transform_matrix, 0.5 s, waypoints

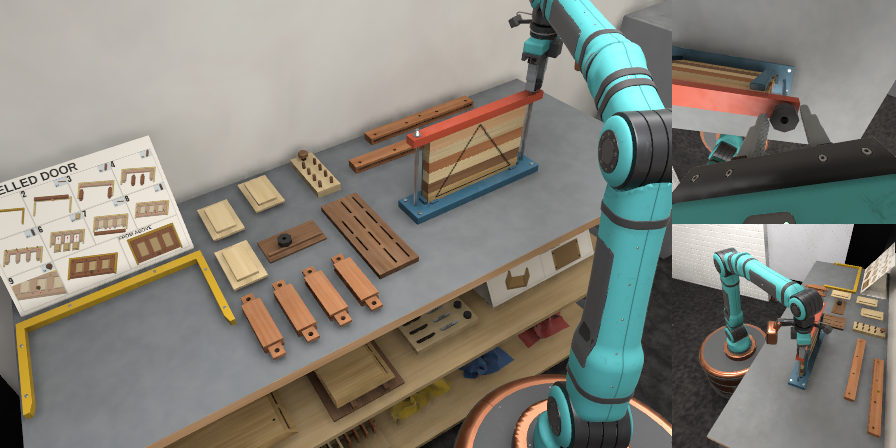R 689 -247 263, 0 1 -100, 49 -87 0, 44. Base. Camera -309 616 915, 72 -22 -66, -35 -93 -8
matrix: 0.870 0.494 0.002 0.689 0.494 -0.870 0.005 -0.247 0.004 -0.003 -1.000 0.263; gripper: 0.044
base: 0.000 0.000 0.000

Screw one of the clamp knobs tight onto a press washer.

matrix: -0.166 0.986 -0.002 0.689 0.986 0.166 -0.003 -0.247 -0.002 -0.002 -1.000 0.263
